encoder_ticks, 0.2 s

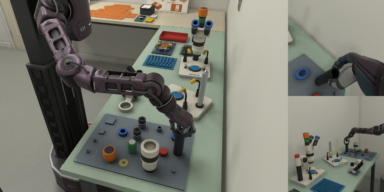R joints 58 46 -50 60 59 -54 7, 636 -357 106, 1 0 -100, 100 1 1, 27, tips 13 18 105, 20 58 106, 5 59 105, -8 33 52, -17 33 47. Torso joints 693. Base. Camera 672 -918 651, -23 78 -59, 96 28 0
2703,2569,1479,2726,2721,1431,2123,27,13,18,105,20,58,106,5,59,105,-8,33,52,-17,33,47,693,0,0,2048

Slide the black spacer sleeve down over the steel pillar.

2708,2572,1480,2731,2724,1424,2121,13,14,31,102,20,51,104,5,52,103,-8,33,50,-17,33,45,693,0,0,2048
